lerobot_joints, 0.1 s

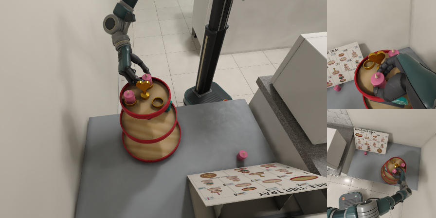R joints 1 115 -83 67 -116 -58 -60, 285 -720 1109, 58 48 -66, 62 -78 -2, 30, tips 15 24 124, 24 69 125, 6 69 125, -10 43 55, -22 42 51. Torso joints 804. Base. Camera 740 -886 1579, -51 27 -81, 49 87 -3
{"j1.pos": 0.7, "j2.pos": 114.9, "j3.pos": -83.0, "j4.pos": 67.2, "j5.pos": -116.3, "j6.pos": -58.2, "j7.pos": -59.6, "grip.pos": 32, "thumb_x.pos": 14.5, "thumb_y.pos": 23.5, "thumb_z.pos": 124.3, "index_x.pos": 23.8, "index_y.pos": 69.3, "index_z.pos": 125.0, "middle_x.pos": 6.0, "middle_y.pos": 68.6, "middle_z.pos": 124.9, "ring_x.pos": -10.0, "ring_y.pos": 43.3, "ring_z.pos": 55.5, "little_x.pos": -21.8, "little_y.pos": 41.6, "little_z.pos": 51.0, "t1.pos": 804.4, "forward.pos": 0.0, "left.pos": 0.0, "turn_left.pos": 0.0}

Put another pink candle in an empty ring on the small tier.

{"j1.pos": 0.7, "j2.pos": 114.9, "j3.pos": -83.0, "j4.pos": 67.2, "j5.pos": -116.4, "j6.pos": -58.1, "j7.pos": -59.6, "grip.pos": 17, "thumb_x.pos": 15.5, "thumb_y.pos": 23.5, "thumb_z.pos": 124.3, "index_x.pos": 23.8, "index_y.pos": 68.3, "index_z.pos": 125.0, "middle_x.pos": 6.0, "middle_y.pos": 67.6, "middle_z.pos": 124.9, "ring_x.pos": -10.2, "ring_y.pos": 43.6, "ring_z.pos": 55.2, "little_x.pos": -21.4, "little_y.pos": 41.6, "little_z.pos": 51.0, "t1.pos": 804.4, "forward.pos": 0.0, "left.pos": 0.0, "turn_left.pos": 0.0}
